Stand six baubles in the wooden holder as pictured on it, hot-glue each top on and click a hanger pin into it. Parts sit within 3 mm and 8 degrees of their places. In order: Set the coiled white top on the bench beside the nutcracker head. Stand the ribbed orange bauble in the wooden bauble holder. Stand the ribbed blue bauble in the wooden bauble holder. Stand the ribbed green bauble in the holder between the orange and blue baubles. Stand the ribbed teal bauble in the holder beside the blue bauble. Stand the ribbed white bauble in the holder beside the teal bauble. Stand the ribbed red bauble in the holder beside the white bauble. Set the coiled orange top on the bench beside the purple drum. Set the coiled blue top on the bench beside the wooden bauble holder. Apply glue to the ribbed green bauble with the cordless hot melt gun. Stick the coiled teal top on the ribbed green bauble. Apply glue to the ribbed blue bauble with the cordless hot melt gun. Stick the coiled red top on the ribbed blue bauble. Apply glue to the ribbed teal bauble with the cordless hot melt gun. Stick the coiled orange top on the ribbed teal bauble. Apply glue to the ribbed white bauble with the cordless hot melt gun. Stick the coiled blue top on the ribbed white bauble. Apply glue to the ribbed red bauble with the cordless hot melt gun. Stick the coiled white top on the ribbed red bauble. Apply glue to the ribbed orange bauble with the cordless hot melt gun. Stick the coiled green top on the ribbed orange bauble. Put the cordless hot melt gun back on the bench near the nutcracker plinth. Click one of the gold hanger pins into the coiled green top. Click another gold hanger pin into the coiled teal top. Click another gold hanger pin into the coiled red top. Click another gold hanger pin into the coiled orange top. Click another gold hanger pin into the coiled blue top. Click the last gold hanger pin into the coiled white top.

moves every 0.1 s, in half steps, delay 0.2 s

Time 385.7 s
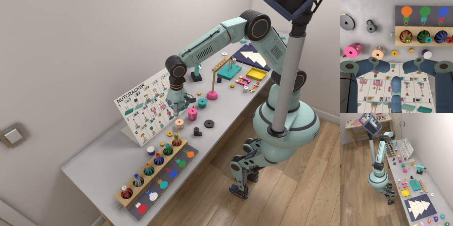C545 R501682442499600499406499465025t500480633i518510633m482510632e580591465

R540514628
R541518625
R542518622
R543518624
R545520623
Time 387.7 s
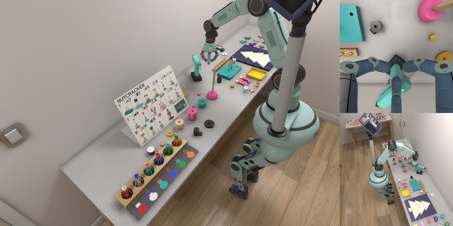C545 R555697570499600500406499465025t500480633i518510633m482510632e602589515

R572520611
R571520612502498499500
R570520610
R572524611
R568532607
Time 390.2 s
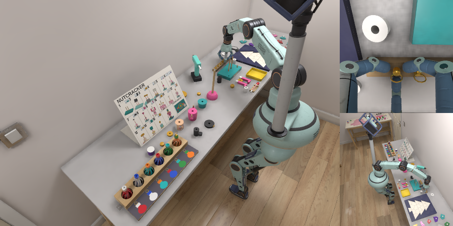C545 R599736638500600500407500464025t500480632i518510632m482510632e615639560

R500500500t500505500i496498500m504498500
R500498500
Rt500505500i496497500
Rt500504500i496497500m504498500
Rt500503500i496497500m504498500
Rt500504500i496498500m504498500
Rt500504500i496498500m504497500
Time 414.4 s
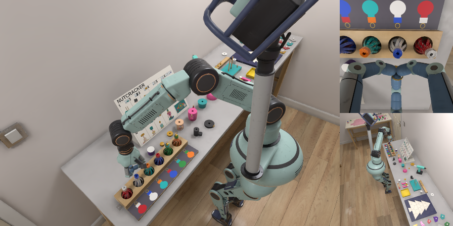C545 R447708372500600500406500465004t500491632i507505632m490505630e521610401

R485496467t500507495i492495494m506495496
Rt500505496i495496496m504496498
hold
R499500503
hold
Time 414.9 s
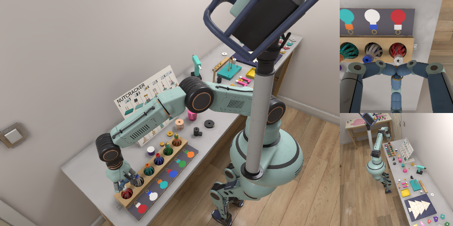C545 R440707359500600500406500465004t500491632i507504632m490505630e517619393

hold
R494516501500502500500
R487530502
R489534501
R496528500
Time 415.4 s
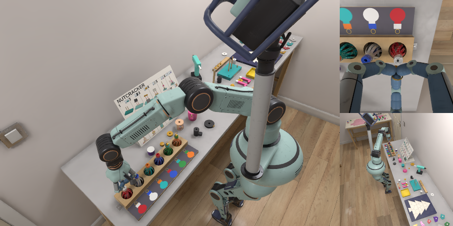C545 R440710359500600500406499465004t500490632i508504632m490505630e516620393

R500520500
R501518502m504496497
R500520500t500507495i493496495m505495497
R502524499m506495496
R502526499t500507496i491495493m508496496
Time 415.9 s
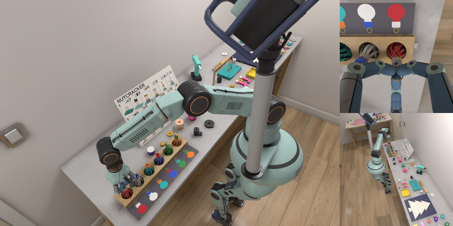C545 R438713359499600499406499466004t500490631i508504631m490505629e514624392

R503530501
R501532502
R500530500
R502524499t500504499i492497494m503496502
hold
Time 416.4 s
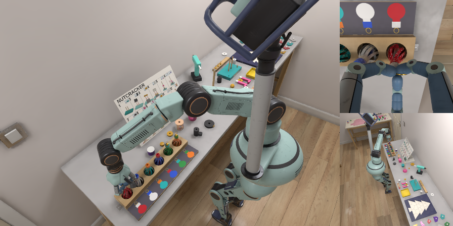C545 R438715359499600500406499466003t500491629i509503631m492506625e514624392

hold
R500520500
R500514500
R500510500
R502506499
R502504499
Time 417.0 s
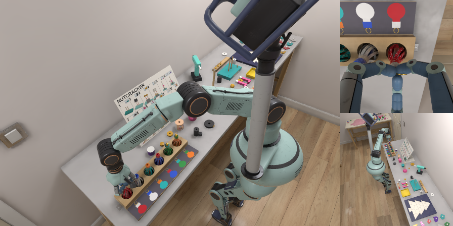C545 R438715359499600500406499466003t500491630i509503631m492506625e514624392

R502502499t500503499i493498495m501498502
R500502500t500501500i496500498m499499504
hold
Ri496499497m500499503
R502504499m499499502
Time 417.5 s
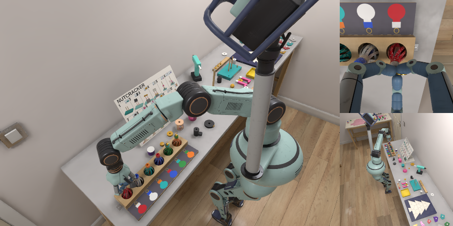C545 R438715359499600500406499466003t500491631i509504632m492506627e514624392

hold
R502502499
R500498500t500502499m501499501
R500496500i495498496
R500496500t500504498i494497496m504498499
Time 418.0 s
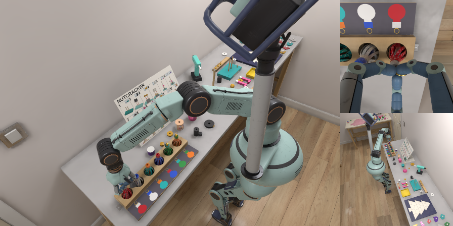C545 R439714359499600500406499466003t500491631i509504632m492506627e514624392

R500494500i494496496m505498498
R500490500t500504498i494496496m506497496
R500490500
R500488500m506497495
R500488500i495497497
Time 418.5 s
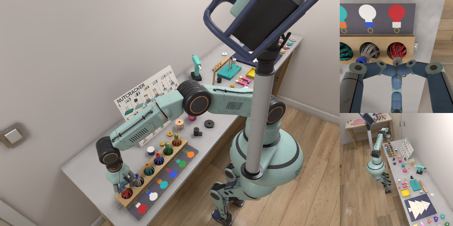C545 R439712359500600500406499466001t500492631i507503631m492505629e515623393

R502486499m506497495
R502486499
R500488500
hold
hold
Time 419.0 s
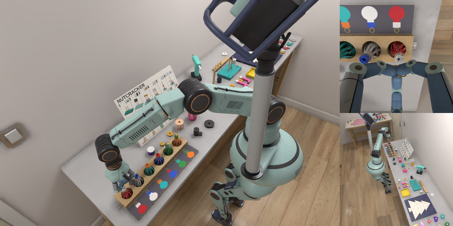C545 R439709359499600500406499466001t500492631i508503632m492505629e515621393

Ri496497498m507497495
hold
hold
B500497500
B500493500
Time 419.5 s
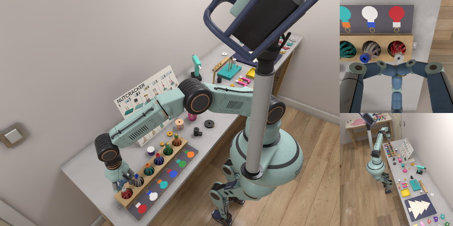C545 R439709359500600500406499466001t500492631i508503632m493505629e516621393

B500488500
B500483501
B501478501
B501474501
Ri496498498 B500470501
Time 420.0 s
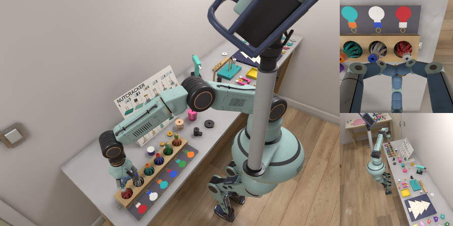C545 R442709363500600500406500465001t500492631i508503632m493505629e519621396

B500468501
B501466501
B501465501
B500463501
B500463501
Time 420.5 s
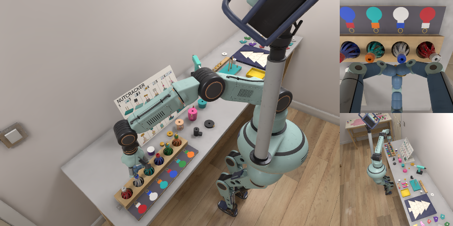C545 R453709376500600500406499465001t500492631i508503632m493505629e529621409

B501464502
B501465502
B501467501
B500469501
B500473501
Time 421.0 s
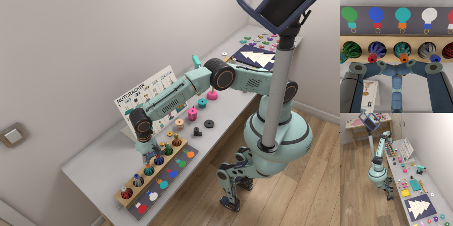C545 R466709391500600499406499465001t500492631i508503632m493505629e541621424

B500476501
B500480500
B500486500
B500491500
B500496500
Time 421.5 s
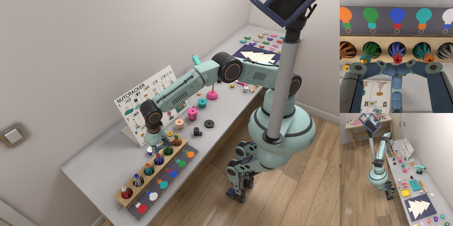C545 R474708401499600499407499464001t500492631i508503632m493505629e550621435

hold
hold
R503470505503512501500
R509436518504524500500
R525420545504534500500
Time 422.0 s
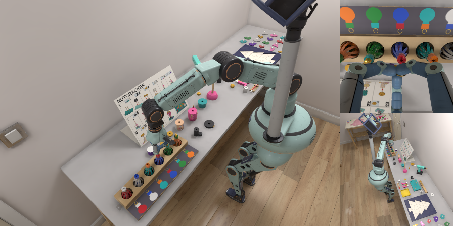C545 R475708402500600500406500465001t500492631i508503632m493505629e552621437

R538428570505540502500
R549442592507544501500m507496494
R556460602507546501500t500504497i494498497m508496492
R560478609509546500500t500505497i493497497m510495491
R560488609509546500500t500506496i493497496m510495490
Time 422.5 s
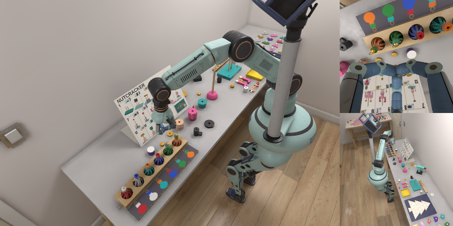C545 R483691416499600504400499495001t500492631i508503632m493505629e561604445

R559494611507546501500
R559498611507544501500
R560500609509544500500
R560498609509544500500
R557498608509544500500
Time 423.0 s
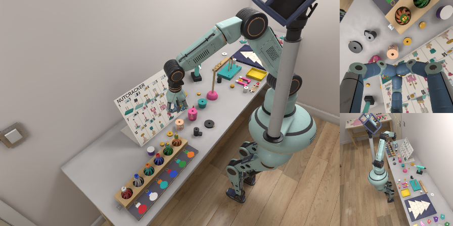C545 R498688447500599510407496537001t500492631i508503632m493505629e575589460

R559498611510544502500
R558498610510544502500
R558498610510544502500i494497497
R559498611510544502500
R558498610510544502500
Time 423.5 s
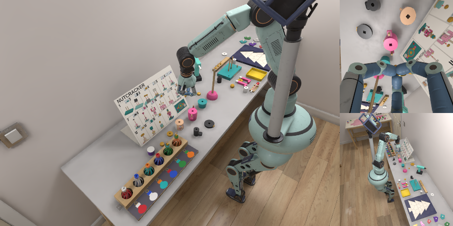C545 R516687480505598517434490574001t500492631i508503632m493505629e587581471

R558498610512544501500
R558498610512542501500
R557498608510542502500
R558500610510542502500
R559498611513542503500
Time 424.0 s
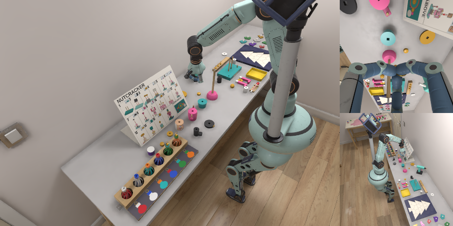C545 R532687510511597522469482593001t500492631i508503632m493505628e595578478

R557498612514542502500
R557498612514542502500
R557498612513542503500
R557498612514542502500
R556500610514542502500
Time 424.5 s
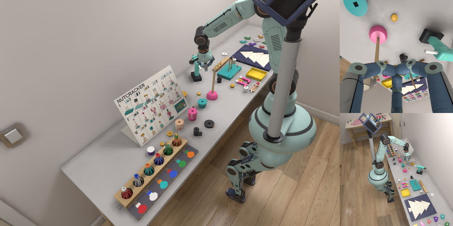C545 R546686537517595526504473596001t500492631i508503632m493505628e598578485

R556500610515542503500
R557498612515542503500
R557498612514540502500
R556498610514540502500
R555500611514540502500
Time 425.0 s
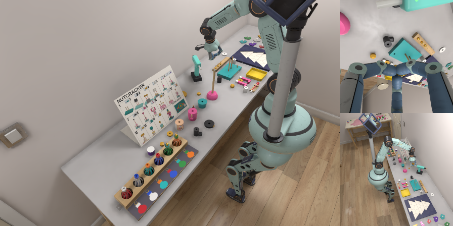C545 R564686570526592528545463581001t500492631i508503632m493505628e598582496

R555500611514540502500
R558502614516540501500
R558506614517540503500
R557514612519540502500
R553526608519538502500
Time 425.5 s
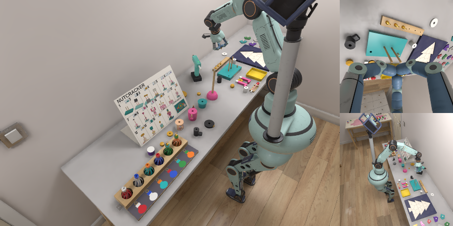C545 R580686601535590528572455553001t500492631i508503632m493505628e597591513

R549550601518538500500
R542572586518538500500
R528598560518538500500
R513614534517538503500
R503618514517536503500
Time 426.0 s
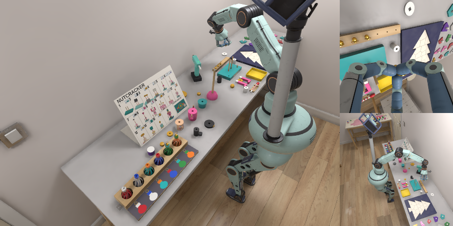C545 R594698626544586526586451515001t500492631i508503632m493505628e597610533

R498608505516532501500
R497586499512526501500
R497560499507518501500t500504498i494498498m508496493
R499530498504508500500t500503498i496499498m506497495
R500510500503502501500
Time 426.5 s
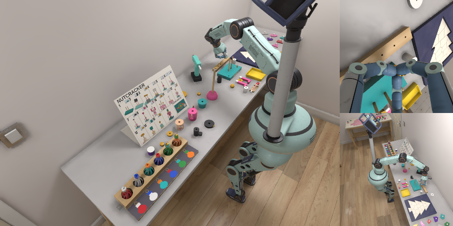C545 R595725629550584522587453483001t500492631i508503632m493505628e593630544

Ri495499497
hold
R498500501
R493502504503502496500
R489506505505504493500
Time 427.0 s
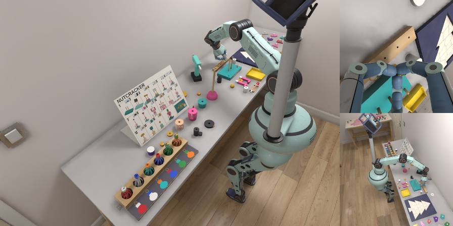C545 R595728629550583523586453480001t500492631i508503633m493505628e592633544

R489510505505504493500
R492510506
R496512505
R496510502
hold
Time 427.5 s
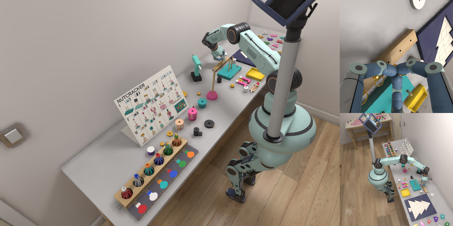C545 R593730631554581524584451476001t500492631i508503633m493505628e590638545

R500502500
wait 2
R500502500
R500506500
R500506500
R500506500
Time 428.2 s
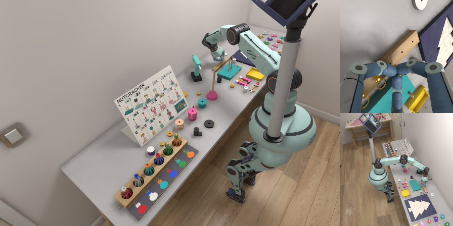C545 R593731631554581524584451476001t500492631i508503633m493505628e590639545

R500504500
R500504500
R500506500
hold
R500502500
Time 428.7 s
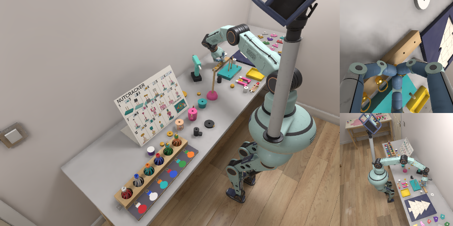C545 R593732631554581524584451476001t500492631i508503633m493505628e590640546

hold
hold
R500502500
R500504500
R502504499
R502504499
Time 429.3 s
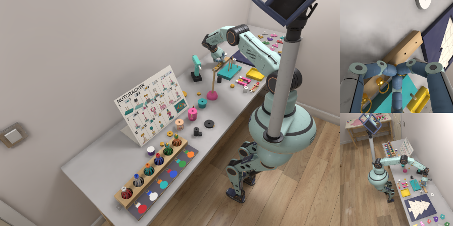C545 R593733631554581524584451476001t500492631i508503633m493505628e590641546

hold
R500504500t500502499
hold
hold
Ri495499497m505498496
